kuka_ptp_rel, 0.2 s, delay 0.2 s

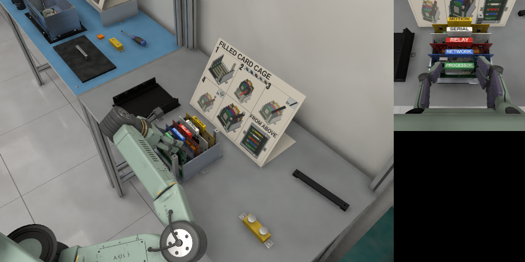R joints 62 103 -68 124 -108 97 83, 735 -43 141, 60 -24 -76, -39 -92 -1, 74. Torso joints 591. Base. Camera 174 -461 989, 57 32 -76, 48 -87 0

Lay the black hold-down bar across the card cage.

PTP_REL {A1 -0.61, A2 2.69, A3 3.59, A4 -3.72, A5 3.32, A6 1.70, A7 -2.46}
